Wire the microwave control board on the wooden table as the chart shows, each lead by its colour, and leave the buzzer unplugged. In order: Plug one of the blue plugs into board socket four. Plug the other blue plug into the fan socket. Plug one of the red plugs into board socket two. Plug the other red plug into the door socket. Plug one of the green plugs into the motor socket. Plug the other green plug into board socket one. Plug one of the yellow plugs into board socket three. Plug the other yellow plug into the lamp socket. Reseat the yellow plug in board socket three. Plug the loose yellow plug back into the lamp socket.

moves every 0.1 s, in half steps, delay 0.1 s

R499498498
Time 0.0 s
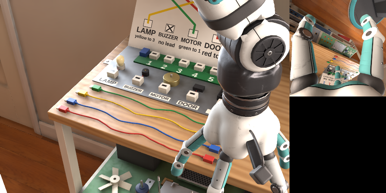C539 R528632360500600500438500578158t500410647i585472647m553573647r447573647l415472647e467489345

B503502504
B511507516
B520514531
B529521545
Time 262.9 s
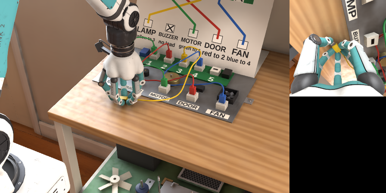C539 R478689485496600501598504479030t500467647i516495647m511515646r489515646l484495647e444553424

Ri496501500l504501500
Rr499500500
Rm500499500l504501500
Ri496500500l504501500
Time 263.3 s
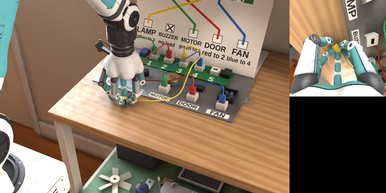C539 R478689485496600501598504479031t500467647i515496648m511515647r489515647l485495648e444553424

hold
Ri495499500
hold
Ri494499498r501500500
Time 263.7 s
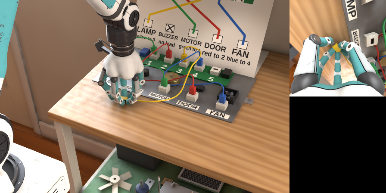C539 R478689485496600501598504479030t500467647i514496649m511514647r489515647l485496649e444553424

Ri492499497
hold
hold
R498496492499490498500l503500499
R496488484501478497500
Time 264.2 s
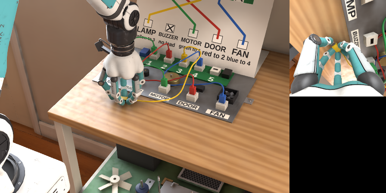C539 R478689485496600501598504479030t500467647i513496649m511514647r489515647l485496649e444553424

R491482469501470497500i493501497
R487484453501464497500i494501498l505501498
R485494443501462497500
R485504447501464497500
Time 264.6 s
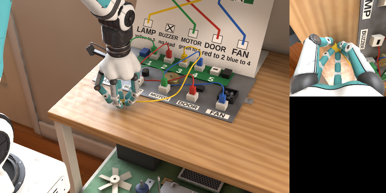C539 R476686478498600500600502501030t500467647i512495649m511514647r489515647l483495650e441550418

R488512463499470498500l506500498
R495514480499480498500m500501500
R498508492499490498500
hold
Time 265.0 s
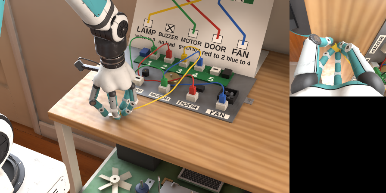C539 R474689470500600500597500523030t500467647i512495649m511514647r490515647l483495650e439548415

Ri493500497
hold
Ri495500498l503500499
Ri498500499l501500500
R501500497i501500500l499500500
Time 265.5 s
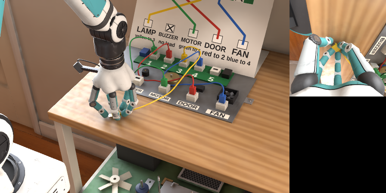C539 R474689470500600500597500525031t500467647i512495649m511515647r490515647l484495650e439548415

R501498497t500499500m501501500r499501500
R501494497t500498500i501500500
R499484498m501502500r499502500l498499500
R500472500t500496500i503499499m502503500r498503500l497499499
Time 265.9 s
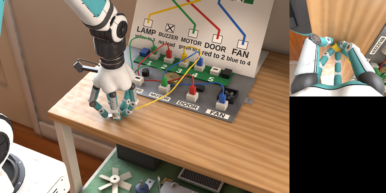C539 R474688470500600500597500525032t500466647i514495650m512516647r489515647l482495650e439548415

R505462509t500496500i504499499m504506500r496506500l496498499
R506458517t500498500i506498498m505507500r494507500l495498498
R505472513t500501500i507498498l494497498
Rt500502500i509498499l493497498
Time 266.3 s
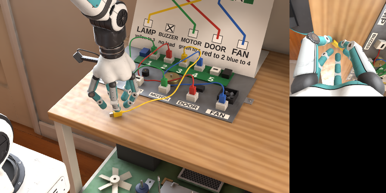C539 R474681472500600500597500524042t500462647i517494648m515520647r486520647l479494649e436546411

Rt500503500i509498499
Rt500503500
R500500496503500501500t500503500
R500502496512496501500t500503500
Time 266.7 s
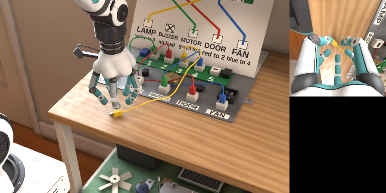C539 R474680473500600500597500524046t500465647i526492647m517523647r483523647l473491647e436546411

R501504493521494501500t500503500
R502506490523492502500t500503500
R502506490526492503500t500503500
R501506493526492503500
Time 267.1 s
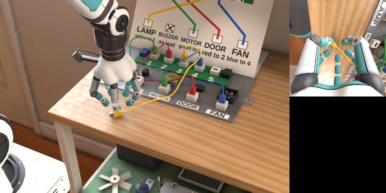C539 R474681472499599512596497528044t500469647i527491646m517524647r483523647l472491647e436544407

R503508492523494502500
R504514494513496500500
R501520497
R500516500
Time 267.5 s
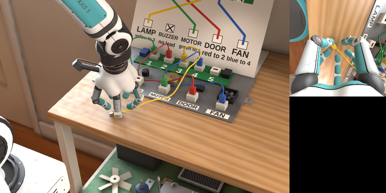C539 R475683472497596528595494532042t500471647i527491646m517524647r483523647l472491647e437544405

R498510501
R497504504
R496498506
R497492508
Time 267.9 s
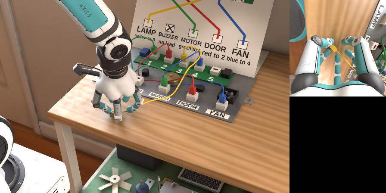C539 R475686472497596527595494532042t500471647i527491646m517524647r483523647l472491647e438545407

R497492508
R497494508
R496494509
R496496509
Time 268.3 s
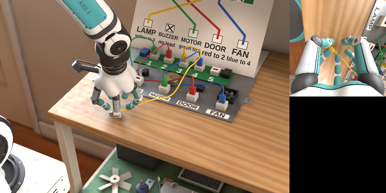C539 R474685475497596527595494532042t500471647i527491646m517524647r483523647l472491647e438545407

R496498511
R496500511
R496500511
R496498509
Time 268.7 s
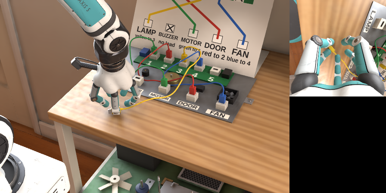C539 R473685477497596527595494532042t500471647i527491646m517524647r483523647l472491647e438545409

R496498506
hold
R500498500
R499494498
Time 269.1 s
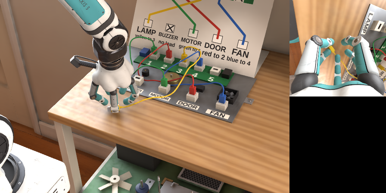C539 R472685479497596527595494532042t500471647i527491646m517524647r483523647l472491647e438545409

R499490498
R501486497
R503482496498500501500
R504480489487502500500
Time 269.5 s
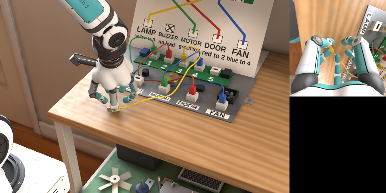C539 R472683479497596527595494532042t500471647i527491646m517524647r483523647l472491647e436545408

R509482482471506497500
R512482480464506496500
R512484480465506497500
R509490487477504498500
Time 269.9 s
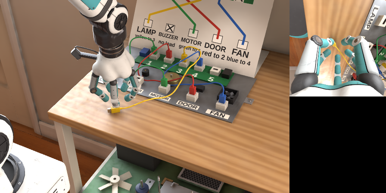C539 R474680476499599510595498530042t500471647i527491646m517524647r483523647l472491647e436545409

hold
hold
hold
R497504504500512500500
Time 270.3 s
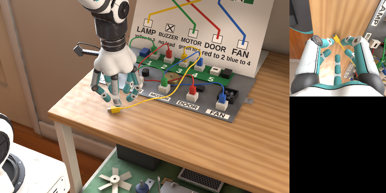C539 R475678474500600500596500528042t500471647i527491646m517524647r483523647l472491647e436546411

R496512509500526500500
R496514511500530500500
R496512509500528500500
R496506504502516499500
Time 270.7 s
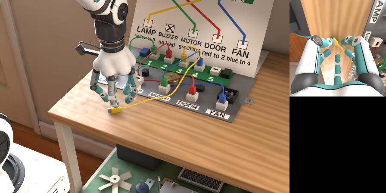C539 R474681476500600499599500511042t500471647i527491646m517524647r483523647l472491647e437547414

hold
R500498496500500500500
hold
Rt500498500i493502501m505507500r497505500l502501500
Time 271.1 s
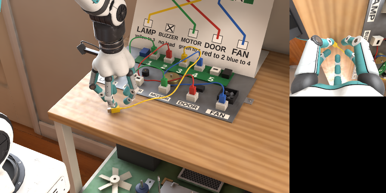C539 R474682477500600500600500506042t500471647i527491646m517524647r483523647l472491647e437547414

hold
Rt500499500m505507500
Ri493502500
Ri493502500l501500500
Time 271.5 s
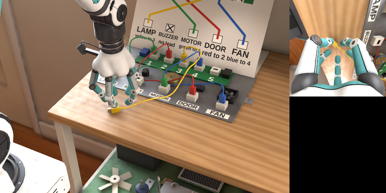C539 R474682477500600500600500506052t500469647i522493648m521530647r480527647l474492647e437547414

Ri493502500
Ri493502500
Ri493503499
Ri491503498
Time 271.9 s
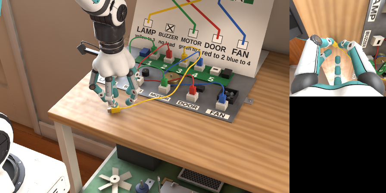C539 R474682477500600500600500506053t500470647i515495648m523531647r480528647l475492647e437547414

hold
Ri496501498
hold
Ri499500499
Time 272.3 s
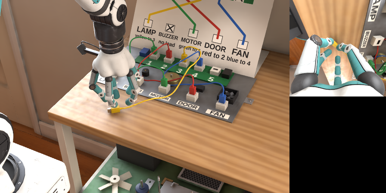C539 R474682477500600500600500506053t500470647i506498645m523531647r480528647l475492647e437547414

R499500498
R500508500500498500500
R500518500
R499520498500498500500
R499520498
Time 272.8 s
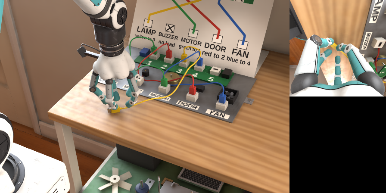C539 R474685477500600499600500507053t500470647i506498645m523531647r480528647l475492647e438548416

R501514497
R500508496
R501502493
R503498492
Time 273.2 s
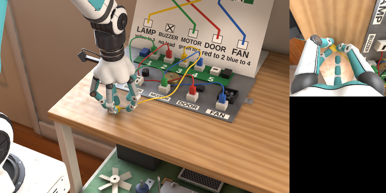C539 R473688477500600499600500508053t500470647i506498645m523531647r480528647l475492647e439549418

R504496489
R503494487
R503492487
R503494487
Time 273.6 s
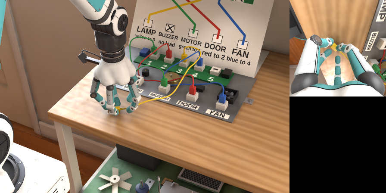C539 R474687475500600499600500508053t500470647i506498645m523531647r480528647l475492647e439548417

R503496487
R503498485
R503500485
R502500486
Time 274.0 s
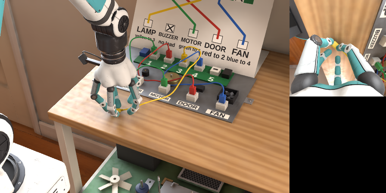C539 R475687472500600499600500508053t500470647i506498645m523531647r480528647l475492647e439548415

R503500487
R502500490
R501498493
hold
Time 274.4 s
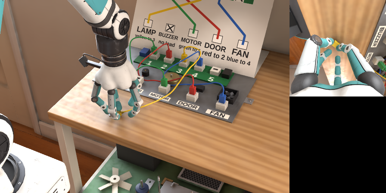C539 R475687470500600499600500508053t500470647i506498645m523531647r480528647l475492647e439547414

hold
hold
R498498496505498484500
R497498495509496469500
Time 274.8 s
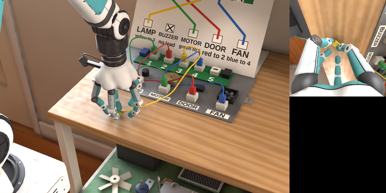C539 R475687470505600501600495508053t500470647i506498645m523531647r480528647l475492647e437547413

R494496496509496469500
R495496498508496476500
R495496498507496478500
R495494498505494479500
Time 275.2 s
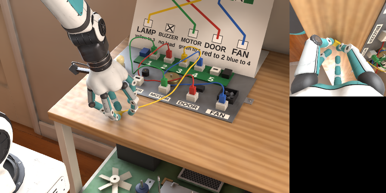C539 R475686470523597507597476510053t500470647i506498645m523531647r480528647l475492647e433545410

R497496499504496487500
hold
hold
hold
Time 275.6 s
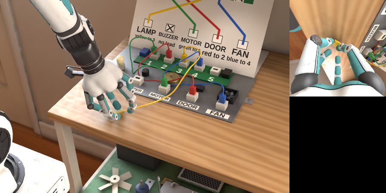C539 R474686470531595510594468511053t500470647i506498645m523531647r480528647l475492647e431544409

hold
Ri507498501m495493500r505493500l507502500
Rm496494501
Rm496494501r505493500l507502500
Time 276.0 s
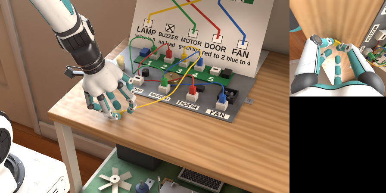C539 R474686470531595510594468511049t500470647i508497645m521529647r481526647l477493647e431544409

Ri507498501m495493500
Ri506498501m495494499r502497500
Rm496495499
hold
